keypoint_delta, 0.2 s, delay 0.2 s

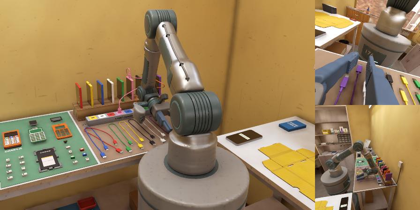R 69 577 1107, 43 33 -84, -89 -2 -46, 25. Base. Camera 622, 1 39 92, 100 -3 0

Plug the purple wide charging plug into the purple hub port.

R503524504496499499504499503 B500500500
